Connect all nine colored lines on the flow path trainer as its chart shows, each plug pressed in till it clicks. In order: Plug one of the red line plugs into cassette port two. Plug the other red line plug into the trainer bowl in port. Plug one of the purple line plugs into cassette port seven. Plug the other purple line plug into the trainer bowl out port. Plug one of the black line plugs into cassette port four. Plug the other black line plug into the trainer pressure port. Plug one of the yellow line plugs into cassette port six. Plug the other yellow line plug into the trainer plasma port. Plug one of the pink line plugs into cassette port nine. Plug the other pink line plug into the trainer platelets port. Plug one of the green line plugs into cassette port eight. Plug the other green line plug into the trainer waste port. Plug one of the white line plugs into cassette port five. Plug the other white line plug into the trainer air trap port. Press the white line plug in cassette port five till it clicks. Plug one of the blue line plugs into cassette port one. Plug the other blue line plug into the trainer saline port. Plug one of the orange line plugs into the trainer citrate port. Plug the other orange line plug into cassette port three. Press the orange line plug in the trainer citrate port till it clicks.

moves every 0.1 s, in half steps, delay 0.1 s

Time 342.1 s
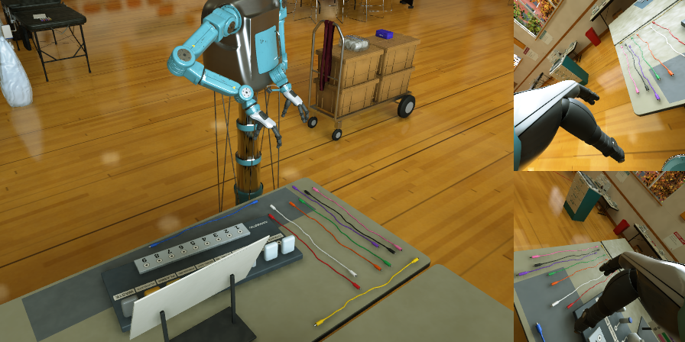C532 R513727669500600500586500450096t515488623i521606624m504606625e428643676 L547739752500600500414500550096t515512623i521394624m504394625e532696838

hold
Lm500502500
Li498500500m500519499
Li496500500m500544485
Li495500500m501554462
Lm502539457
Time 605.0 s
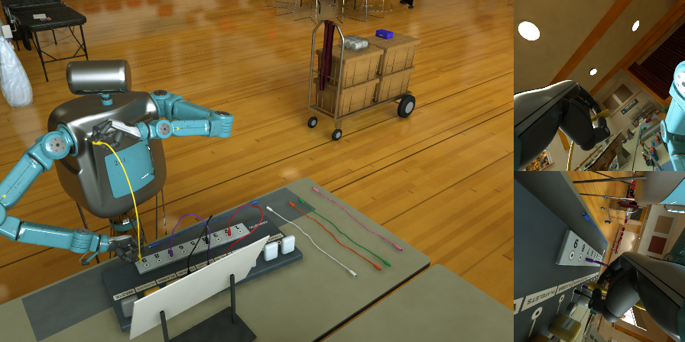C532 R400784548579555471534500594002t517534607i519555608m506545563e292720528 L374676562431543442533590527001t518465606i519444607m506454562e466694643

R551554480 L555548478e510438523
R557536478 L559532478e505442520
R560522476 L563518478e501446516
R560512476 L563508478
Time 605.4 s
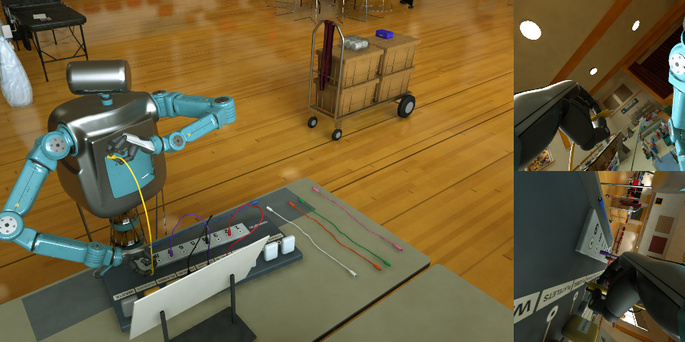C532 R412794544579554471534500594002t517534607i519555608m506545563e302732531 L386685558431543442533590527001t518465606i519444607m506454562e469682648

R559506478 L559504478
R549502481 L549502481
R539500483 L539500483
R525500490 L525498490
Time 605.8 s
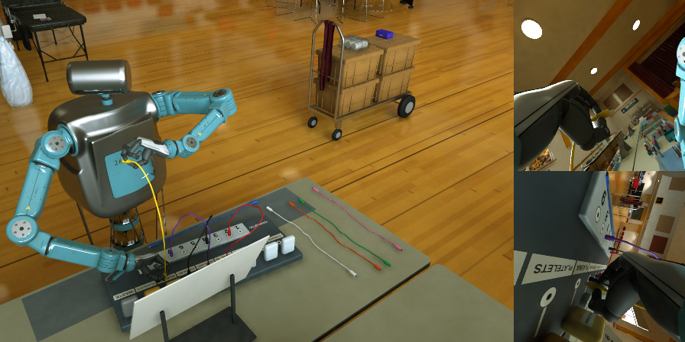C532 R423795540579555471534501594002t517534607i519555608m506545563e313736531 L398686554431543442534590527001t518465606i519444607m506454562e469675650

R516498495 L514498495
L506498498
R502500500 L502500498
hold
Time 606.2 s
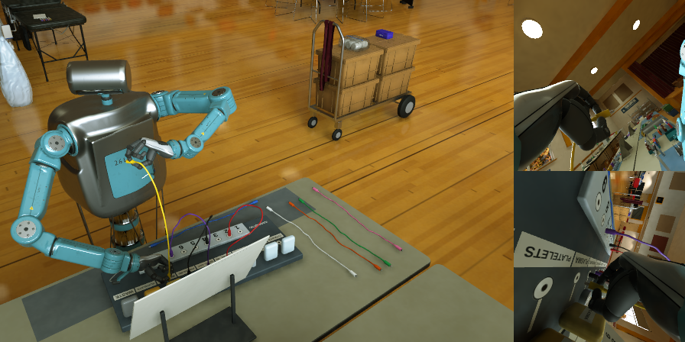C532 R426795539578555471534501594002t517534607i519555608m506545563e317737531 L401686553431544442534590528001t518465606i519444607m506454562e469674650

hold
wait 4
R502504502 L500504500
R504508502 L500508500
R504512504 L500512500
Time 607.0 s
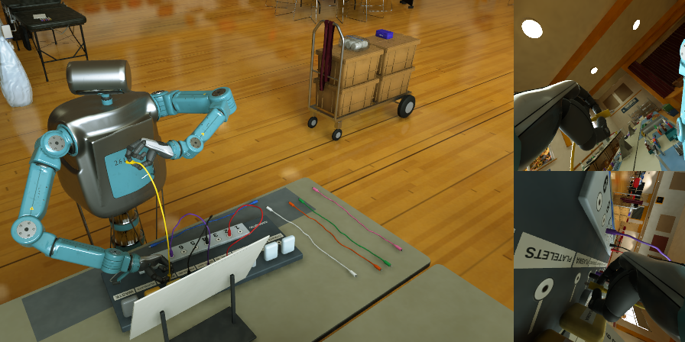C532 R426795539578555471535501594002t517534607i519555608m506545563e317737531 L401686553431544442534590528001t518465606i519444607m506454562e469674650

R504514506 L500514500
R504512506 L500514500
R502510502 L500510500
R500510498 L500508500
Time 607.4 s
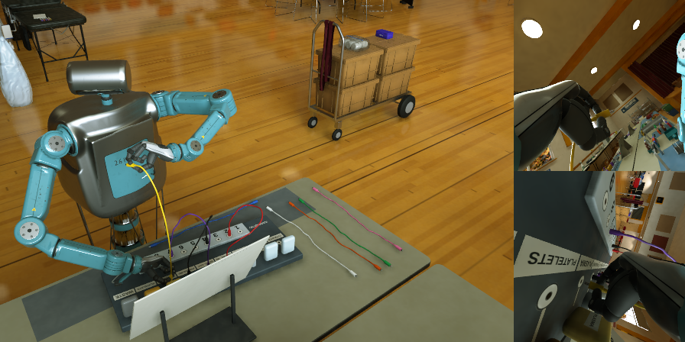C532 R427798540579555471534501594002t517534607i519555608m506545563e318739533 L401689553431544442534590528001t518465606i519444607m506454562e469676650

R498508500 L500506500
R498504500 L500506500
R498504498 L500504500
R498504498 L500504500
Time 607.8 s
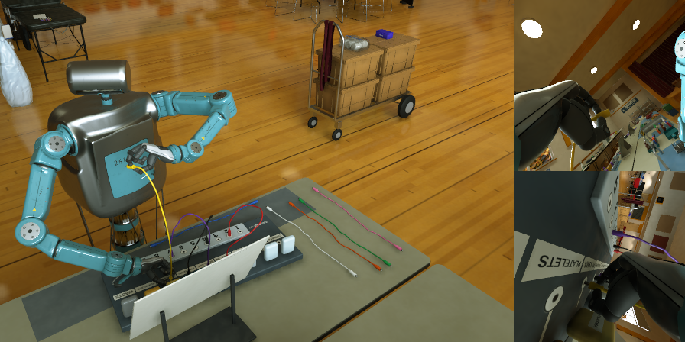C532 R427799540578555471534501594001t517534607i519555608m506545563e318740534 L401690553431544442534590528001t518465606i519444607m506454562e469677649

R496504500 L500504500
R494504498502500502500
R492504497502500504500 L500502500
R490504497502500506500
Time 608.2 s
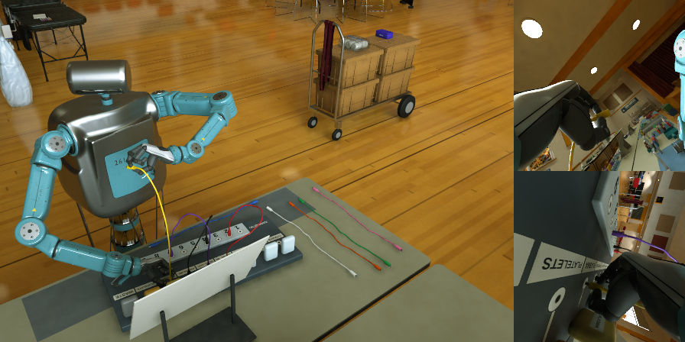C532 R426800540578555471535500594001t517534607i519555608m506545563e318741534 L401691553431544442534590528001t518465606i519444607m506454562e469678649

R490504497502500506500
R492504497502500504500
hold
hold
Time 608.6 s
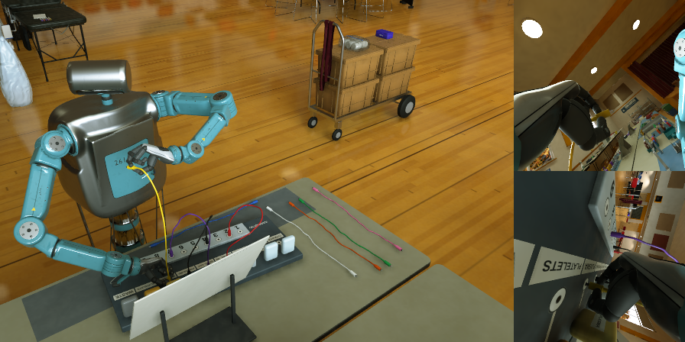C532 R425800540577558472535499594001t517534607i519555609m506545563e318739533 L401691553431544442534590528001t518465606i519444607m506454562e469678649

hold
hold
R494508496
R494512494t503519488i504481486e500498496
R492514495t504520487i505480484e500498498
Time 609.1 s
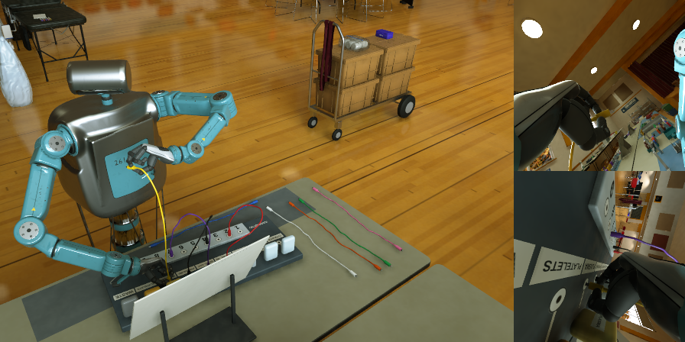C532 R425800540577558472534499594001t517534607i519555609m506545563e318739533 L401691553431544442534590528001t518465606i519444607m506454562e469678649

R489516493e498502502
R489516493e496506506
R491516493
R489516493
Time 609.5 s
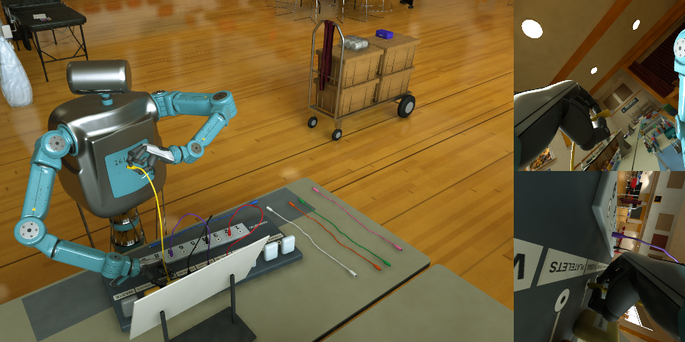C532 R425801539577558473534499594001t518534606i518556609m506545563e318739533 L401691553431543442534590527001t518465606i519444607m506454562e469678649

R489516493
R489518493
R492522495
R492524495t502520488i505479485
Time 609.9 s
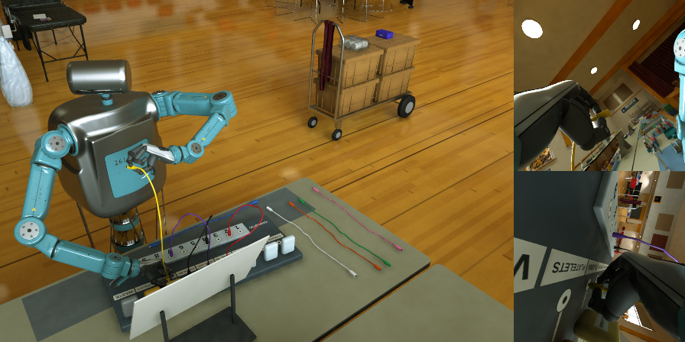C532 R425801539577558473534499594001t518535606i518556609m506545563e318740534 L401691553431543442534590527001t518465606i519444607m506454562e469678649

R492522495
hold
hold
hold
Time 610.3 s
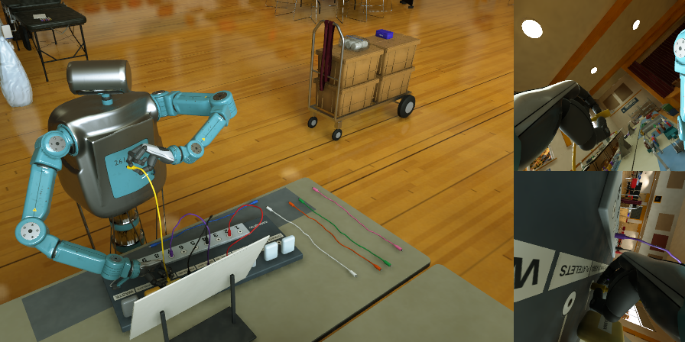C532 R425803539577558473534499594001t516535606i518557609m506545563e318741534 L401691553431543442534590528001t518465606i519444607m506454562e469678649

hold
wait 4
R496506496
R498500498t503515492i504483489
R498498498t501505498i501494497
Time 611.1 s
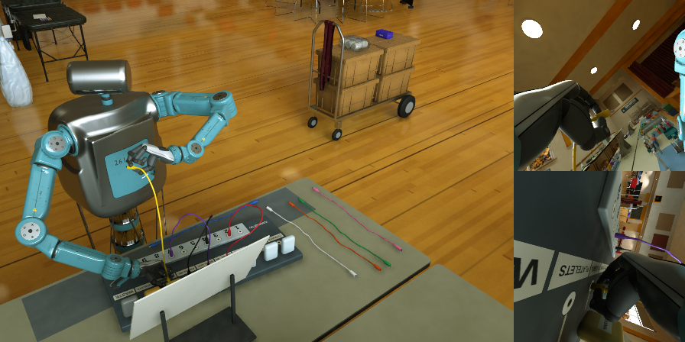C532 R425803539577558472534499594001t516535606i518557609m506545563e318741534 L401691553431544442534590528001t518465606i519444607m506454562e469678649

Rt500499500i500501500
hold
Rt500498500i500502500
Rt500497500i500502499
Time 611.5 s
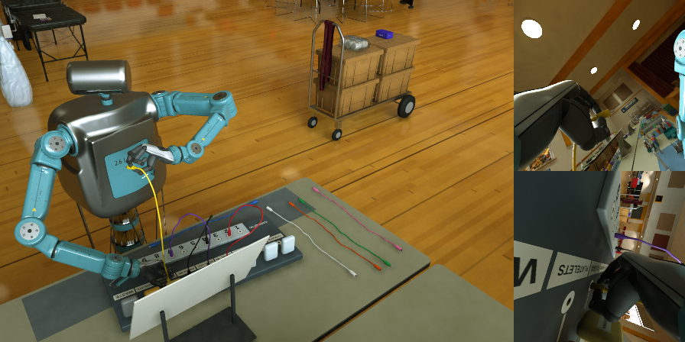C532 R424802539576558472535499594003t516534606i518559610m506545563e318740534 L401691553431544442534590528001t518465606i519444607m506454562e469678649

Rt499494500i499506499m500499502
Rt500496500i499507498m500499505
Rt501499500i500504499m500498507
Ri500500499m500499507
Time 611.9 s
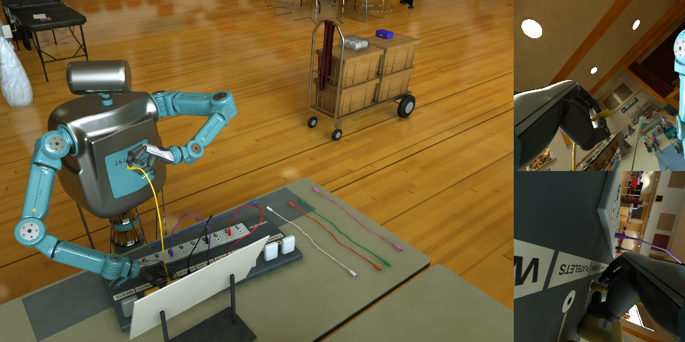C532 R424802539576558472535500594011t516529606i517565608m506544567e318740534 L401691553431544442534590528001t518465606i519444607m506454562e469678649

R498500500m500500506
R494498502
R486496505
R475488510
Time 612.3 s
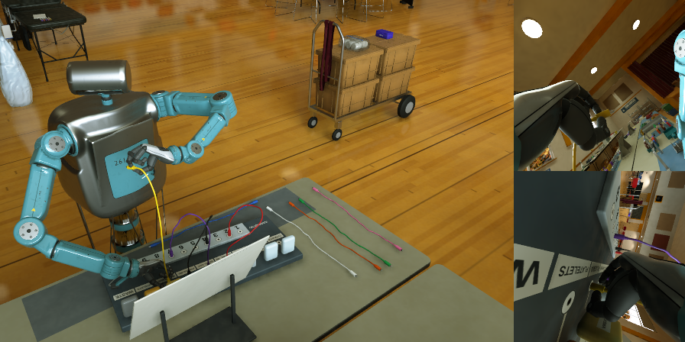C532 R424802539576558472535500594010t517529606i518565608m507544574e317740533 L401691553431544442534590528001t518465606i519444607m506454562e469678649

R461478517
R447466520
R439452522
R441434522e446430470
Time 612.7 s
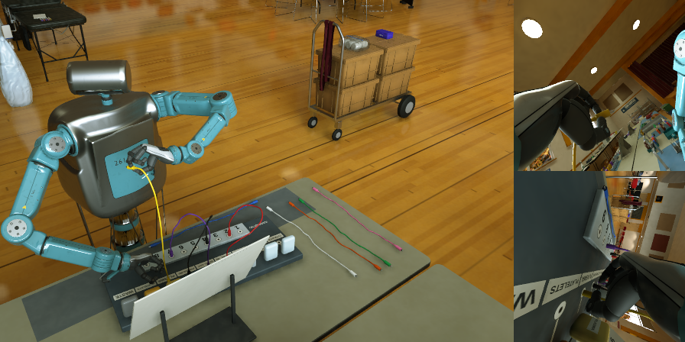C532 R414797543576558472535500594010t517530606i518565608m507544574e309735531 L401691553431544442534590528001t518465606i519444607m506454562e469678649

R447420522
R455408519
R463404517
R473420512e479418481
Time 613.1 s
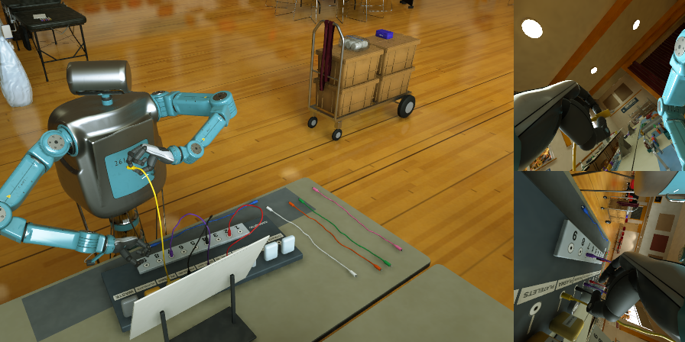C532 R403779547576558472535500594010t517530606i518565608m507544574e299718525 L401691553431543442534590528001t518465606i519444607m506454562e469678649

R483444509e487444491
R494470506e494474496
R498490504
hold
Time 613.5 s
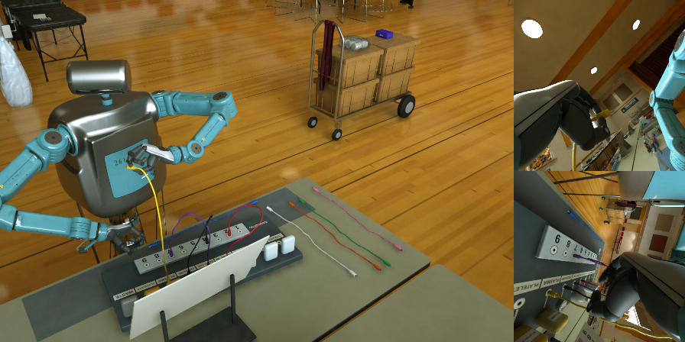C532 R400769548576558472535500594010t517530606i518565608m507544574e295706522 L401691553431544442534590528001t518465606i519444607m506454562e469678649

hold
L500500500
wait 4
R502490498 L502510506
R506474496 L507522512
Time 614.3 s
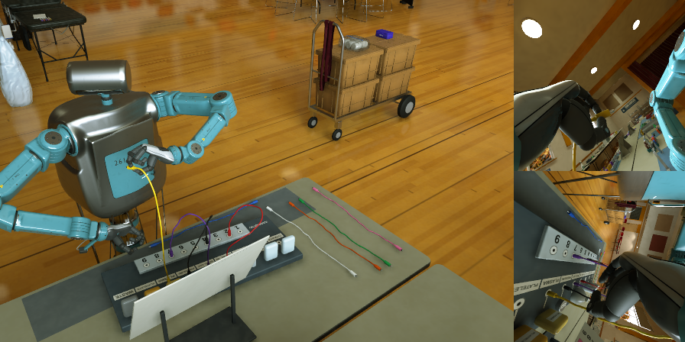C532 R400769548576558472535500594010t517530606i518565608m507544574e295706522 L401691553431544442534590528001t518465606i519444607m506454562e469678649

R509452489504502502500 L516540523498498500500e513522521
R511432485508504503500 L520556531496494498500e518534531
R515418483516508505500 L523564537494488494500
R515414481522514506500 L523566541489482491500
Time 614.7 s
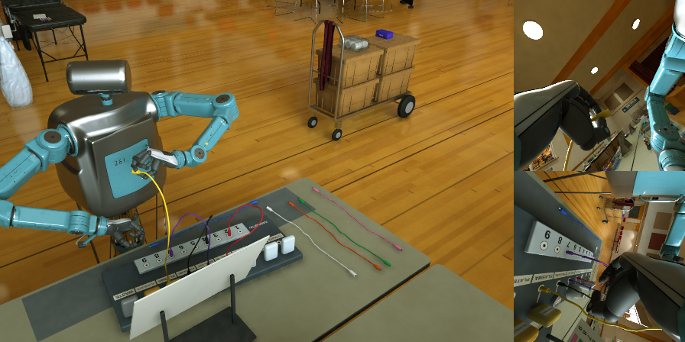C532 R401762547576559473535498594010t517530606i518565608m507544574e294702522 L403697556432543441534590527001t518465606i519444607m506454562e472683653

R511424479527518508500 L521564539485476487500
R504438474529520508500 L517560537485470485500
R494458466531524508500 L514556535487470481500
R483474461529526510500 L514556533490472477500
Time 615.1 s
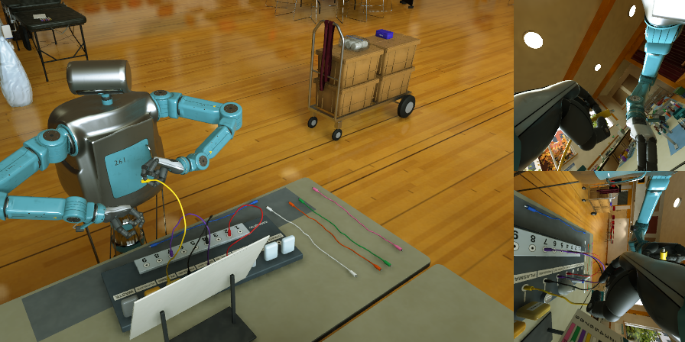C532 R403744542568569476547483587010t517530606i518565608m507544574e292697523 L408712565448542426537590525001t518465606i519444607m506454562e476700666

R477486457529528508500 L516556533492474472500
R475494456527528508500 L516558533494474470500
R475498456525528508500 L516556533498478468500
R477498457525530508500 L516556533502482466500
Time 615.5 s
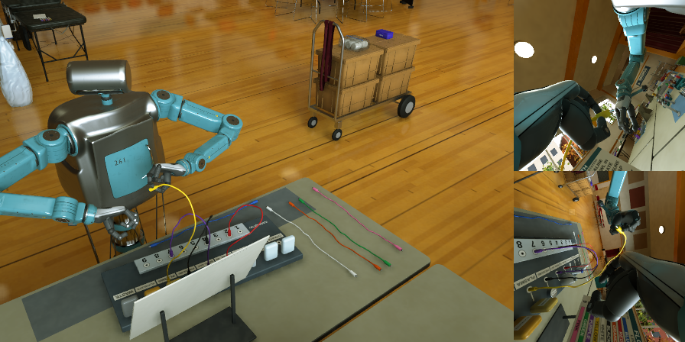C532 R399741533559578479565470570010t517530606i518565608m507544574e286695525 L413724571472545415548583528001t518465606i519444607m506454562e472720681

R481498455524532506500 L516556531502486464500
R485498455522532506500 L516556529504488464500e465546548
R487498453522532506500 L516554529506492464500e479524540
R489498453522532504500 L516554529507496461500
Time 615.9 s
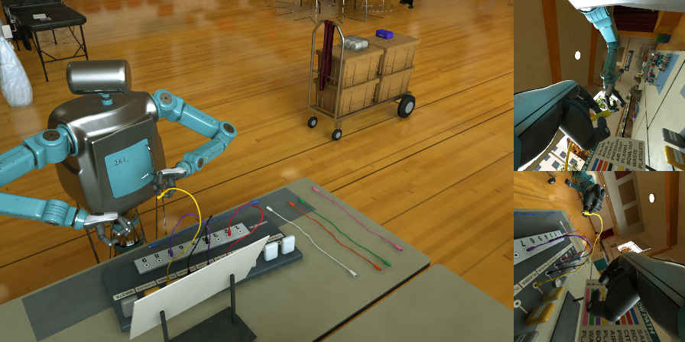C532 R394740524550585481580464548010t517530606i518565608m507544574e283693527 L417736578494550414564568536001t518465606i519444607m506454562e464733693

R489498455520532503500 L518552529507500461500
R489498455520534503500 L516552527507504461500
R489498457520534503500 L516550527508508463500
R489500459522534502500 L516550527508512463500
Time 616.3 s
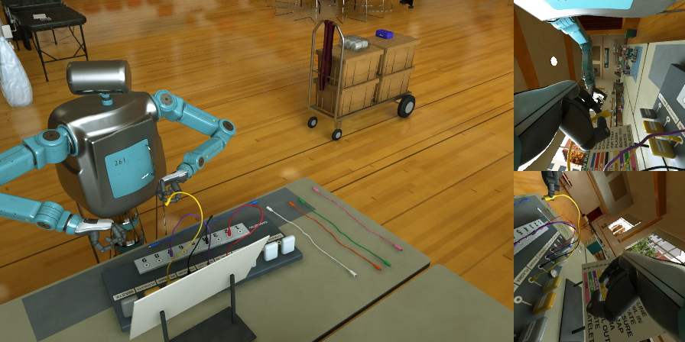C532 R392740515544588483588461525010t517530606i518565608m507544574e281692528 L420746584508554416578549539001t518465606i519444607m506454562e464731699

R489500459520534503500 L518548527508516465500
R491498461520534501500 L518548525506518466500
R491498462518532501500 L516546523506520468500
R492498468516526501500 L515548521506520470500
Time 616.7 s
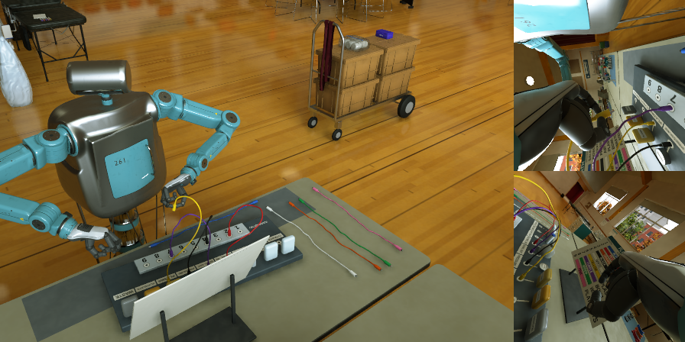C532 R390740507538591487592461497010t517530606i518565608m507544574e280692529 L424757589515555418591524533001t518465606i519444607m506454562e470720699

R495498478510520499500 L517552511504518476500
R497500488506512500500 L514560497505514482500
R498502494 L511568481503510488500
R500500498502502500500 L508572469
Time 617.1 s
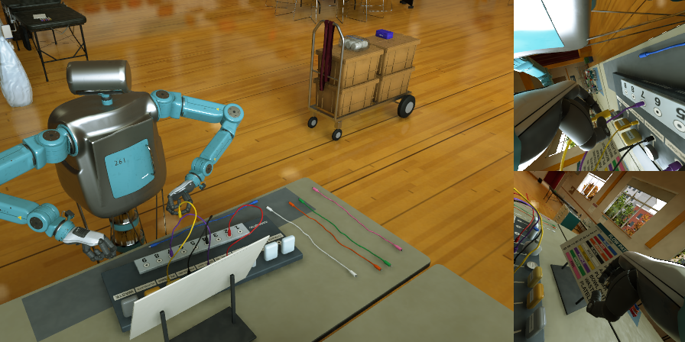C532 R388740501536593490590462476010t517530606i518565608m507544574e280692529 L428769592515554417598503519001t518465606i519444607m506454562e474710692

L507570461502502498500
R500500500 L505566460
L505556460
L506546464
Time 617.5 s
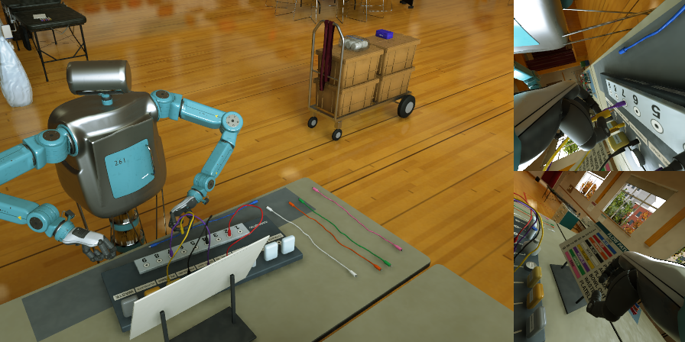C532 R388740501536593490589463475010t517530606i518565608m507544574e280692529 L429782586514554417599500517001t518465606i519444607m506454562e474714679

L506534470
L504526476
L503516484
L501508490
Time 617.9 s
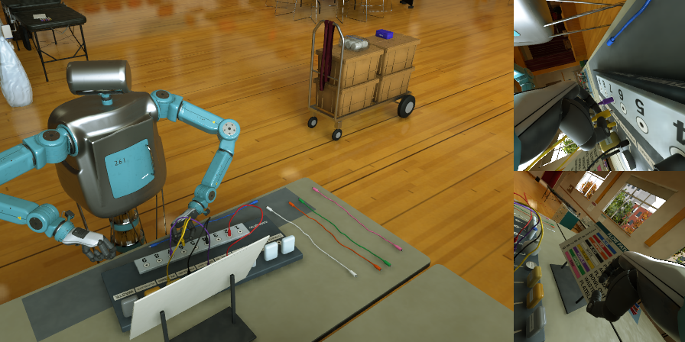C532 R388740501536593490589463475010t517530606i518565608m507544574e280692529 L431791578514555417599500517001t518465606i519444607m506454562e472717669

hold
hold
L500500500
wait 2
L498504498
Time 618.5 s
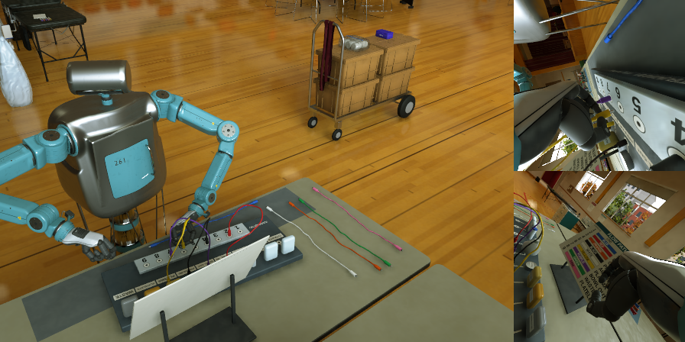C532 R388740501536593490589462475010t517530606i518565608m507544574e280692529 L431793577514555417599500517001t518465606i519444607m506454562e471718668

L498508498
L496512496
L496516496e493508490
L496514498e495508492
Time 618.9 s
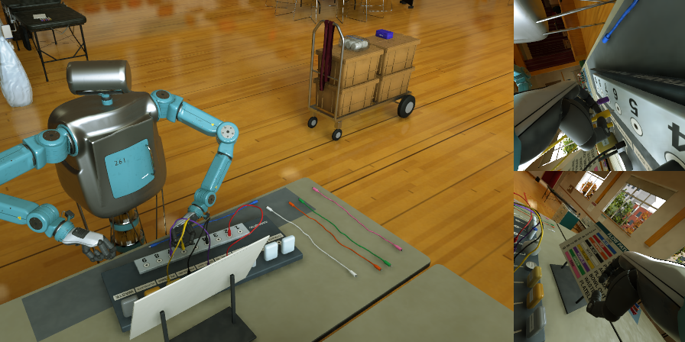C532 R388740501536593490589463475010t517530606i518565608m507544574e280692529 L430795576514555417599500517001t518465606i519444607m506454562e471719667

L500512500e498506496
L500510502e498504498
L502506502e498502500
R500500500 L502508504e498502500
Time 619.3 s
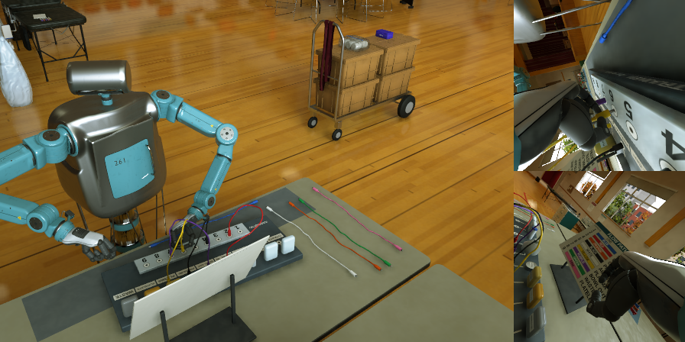C532 R388740501536593490589462475010t517530606i518565608m507544574e280692529 L430797576514554417599500517001t518465606i519444607m506454562e470720666

L502510504e498506500
L502510504e500504500
L502508504e500502502
L502508506e500502504
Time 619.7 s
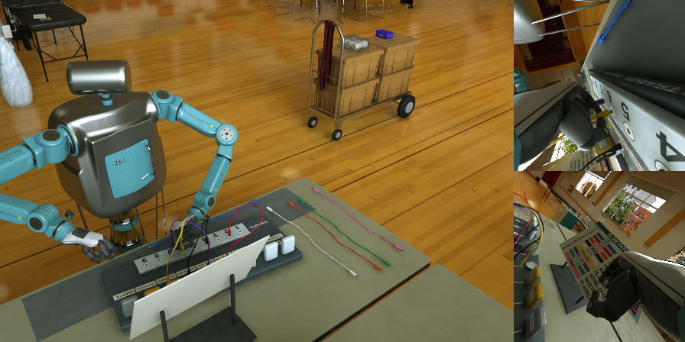C532 R388740501536593490589463475010t517530606i518565608m507544574e280692529 L430797576514554417599500517001t517465606i519444607m506454562e470720666

L505508508e498502506
L505508510500498500500e500502506
L505508510e500502506
Le500504506
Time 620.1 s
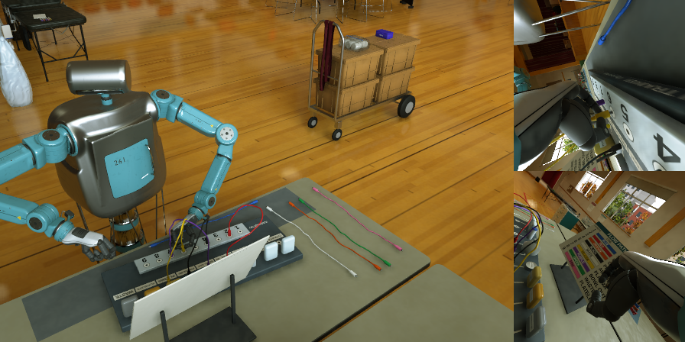C532 R388740501536593490589462475010t517530606i518565608m507544574e280692529 L430798577514554417599501517001t517465606i519444607m506454562e470720667

hold
hold
L506510506t503484491i503516489
L508512505t504481489i504518487
L509516507502500498500t504480488i504519486
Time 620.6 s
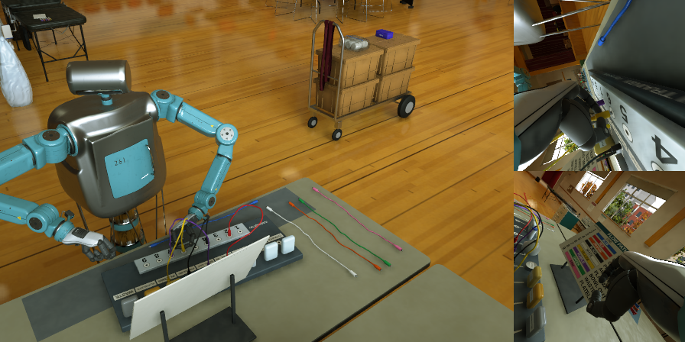C532 R388740501536593490589462475010t517530606i518565608m507544574e280692529 L430798577514554417599501517001t517465606i519443607m506454562e470721667

L511518507
L511518507
L511518509
L511518509
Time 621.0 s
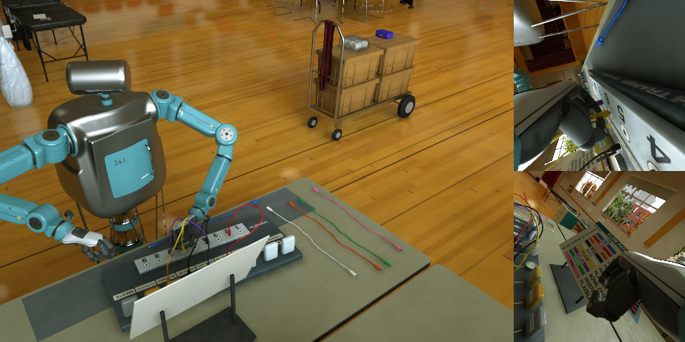C532 R388740501536593490589462475010t517530606i518565608m507544574e280692529 L430798578514553417599501517001t516464606i518443608m506454562e470721667

hold
L511518507
L509518507
hold
